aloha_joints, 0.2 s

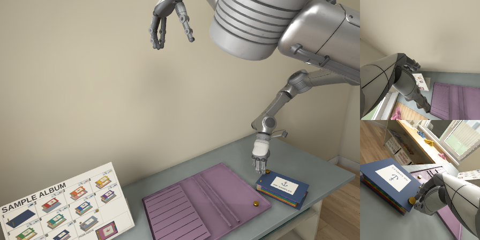R joints 48 63 -80 104 -83 29 133, 459 -150 60, 1 4 -100, 17 98 4, 7, tips 17 39 134, 25 61 135, 6 61 135, -11 45 64. L joints 113 43 -58 79 80 -101 59, 691 73 706, 0 0 -100, -100 0 0, 104, tips 9 10 133, 25 -112 135, 6 -113 135, -11 -113 131. Torso joints 810. Base. Camera 379 609 690, 51 -77 -38, -86 -48 -18
[1.973, 0.750, -1.017, 1.382, 1.399, -1.762, 1.032, 1.00, 0.009, 0.010, 0.133, 0.025, -0.112, 0.135, 0.006, -0.113, 0.135, -0.011, -0.113, 0.131, 0.831, 1.092, -1.395, 1.811, -1.441, 0.514, 2.320, 0.06, 0.017, 0.039, 0.134, 0.025, 0.061, 0.135, 0.006, 0.061, 0.135, -0.011, 0.045, 0.064, 0.810, 0.000, 0.000, 0.000]

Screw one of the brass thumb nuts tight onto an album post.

[1.973, 0.750, -1.017, 1.382, 1.399, -1.761, 1.031, 1.00, 0.009, 0.010, 0.133, 0.025, -0.112, 0.135, 0.006, -0.113, 0.135, -0.011, -0.113, 0.131, 0.830, 1.092, -1.395, 1.810, -1.441, 0.514, 2.318, 0.11, 0.016, 0.037, 0.135, 0.025, 0.065, 0.135, 0.007, 0.064, 0.136, -0.011, 0.043, 0.071, 0.810, 0.000, 0.000, 0.000]
